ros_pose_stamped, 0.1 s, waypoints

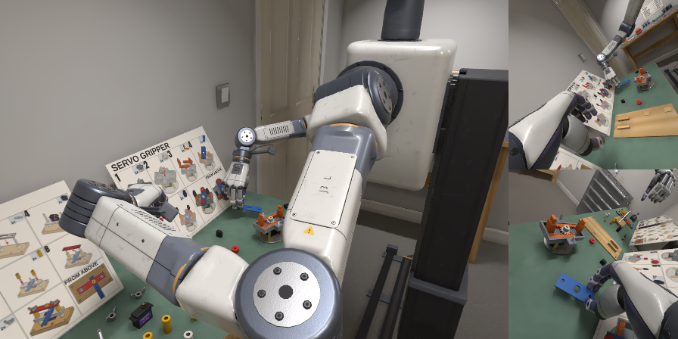R 488 -63 46, 1 0 -100, -24 97 -1, 15, tips 15 33 124, 23 61 124, 6 64 125, -10 41 58, -21 41 52. L 408 360 222, 18 -36 -92, -40 82 -40, 40, tips 15 -19 124, 21 -74 125, 4 -74 125, -12 -75 122, -28 -77 109. Base. Camera -71 757 596, 48 -78 -39, -86 -52 -1
right_pose: {position: {x: 0.4876, y: -0.0626, z: 0.0458}, orientation: {x: -0.121, y: 0.993, z: -0.003, w: 0.004}}
right_gripper: {position: 0.0148}
right_thumb: {thumb_x: 0.0145, thumb_y: 0.0327, thumb_z: 0.1239}
right_index: {index_x: 0.0230, index_y: 0.0612, index_z: 0.1243}
right_middle: {middle_x: 0.0063, middle_y: 0.0638, middle_z: 0.1252}
right_ring: {ring_x: -0.0097, ring_y: 0.0415, ring_z: 0.0575}
right_little: {little_x: -0.0214, little_y: 0.0410, little_z: 0.0522}
left_pose: {position: {x: 0.4084, y: 0.3599, z: 0.2220}, orientation: {x: -0.219, y: 0.954, z: -0.200, w: 0.048}}
left_gripper: {position: 0.0399}
left_thumb: {thumb_x: 0.0148, thumb_y: -0.0194, thumb_z: 0.1243}
left_index: {index_x: 0.0210, index_y: -0.0743, index_z: 0.1252}
left_middle: {middle_x: 0.0041, middle_y: -0.0743, middle_z: 0.1250}
left_ring: {ring_x: -0.0124, ring_y: -0.0747, ring_z: 0.1217}
left_little: {little_x: -0.0277, little_y: -0.0772, little_z: 0.1092}
base: {forward: 0.0000, left: 0.0000, turn_left: 0.000}

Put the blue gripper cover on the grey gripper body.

right_pose: {position: {x: 0.4876, y: -0.0626, z: 0.0498}, orientation: {x: -0.123, y: 0.992, z: 0.001, w: 0.001}}
right_gripper: {position: 0.0005}
right_thumb: {thumb_x: 0.0158, thumb_y: 0.0413, thumb_z: 0.1216}
right_index: {index_x: 0.0226, index_y: 0.0586, index_z: 0.1235}
right_middle: {middle_x: 0.0060, middle_y: 0.0593, middle_z: 0.1231}
right_ring: {ring_x: -0.0096, ring_y: 0.0414, ring_z: 0.0574}
right_little: {little_x: -0.0213, little_y: 0.0416, little_z: 0.0507}
left_pose: {position: {x: 0.4085, y: 0.3595, z: 0.2224}, orientation: {x: -0.218, y: 0.954, z: -0.201, w: 0.048}}
left_gripper: {position: 0.0398}
left_thumb: {thumb_x: 0.0146, thumb_y: -0.0189, thumb_z: 0.1243}
left_index: {index_x: 0.0210, index_y: -0.0735, index_z: 0.1254}
left_middle: {middle_x: 0.0041, middle_y: -0.0745, middle_z: 0.1249}
left_ring: {ring_x: -0.0125, ring_y: -0.0746, ring_z: 0.1218}
left_little: {little_x: -0.0275, little_y: -0.0780, little_z: 0.1092}
base: {forward: 0.0001, left: -0.0002, turn_left: 0.000}
